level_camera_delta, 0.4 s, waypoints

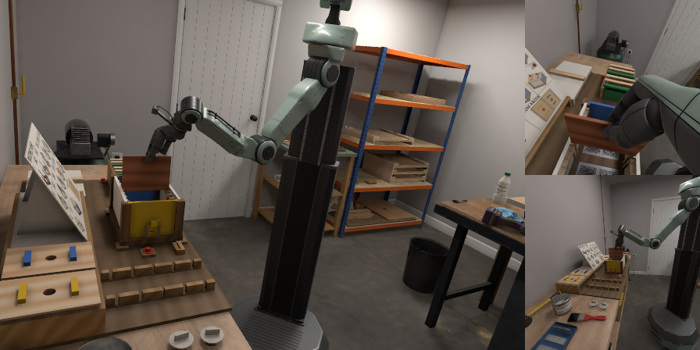R -347 395 1296, -39 91 -15, -32 1 95, 0, tips 19 47 149, 22 66 150, 8 54 76, -14 52 67. Base. Camera 679, 4 29 96, 99 -15 0

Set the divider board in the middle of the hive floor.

R500562501499501501500t501511496i501490497m500499501r500500500 B500500500
